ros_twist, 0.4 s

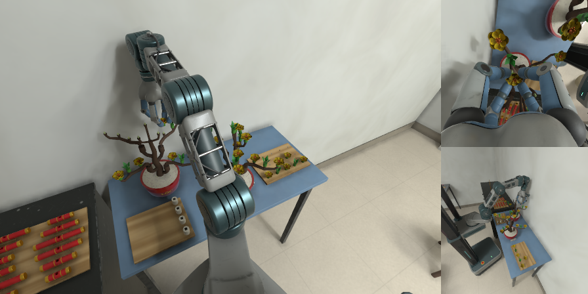R 608 -202 309, -9 1 -100, -64 76 7, 26, tips 0 -23 156, 23 0 156, 0 23 156, -22 0 156. Base. Head -45 44. Camera -4 102 790, 51 -51 -69, -71 -71 0

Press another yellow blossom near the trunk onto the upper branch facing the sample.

twist: {linear: {x: 0.002, y: 0.011, z: -0.013}, angular: {x: 0.01, y: 0.07, z: 0.02}}
gripper: {position: 0.012}
thumb: {thumb_x: 0.000, thumb_y: 0.000, thumb_z: 0.000}
index: {index_x: 0.001, index_y: -0.003, index_z: 0.001}
middle: {middle_x: 0.003, middle_y: 0.001, middle_z: 0.001}
ring: {ring_x: 0.000, ring_y: -0.003, ring_z: 0.002}
cmd_vel: {linear: {x: 0.000, y: 0.000}, angular: {z: 0.000}}
head: {pan: 0.00, tilt: 0.00}
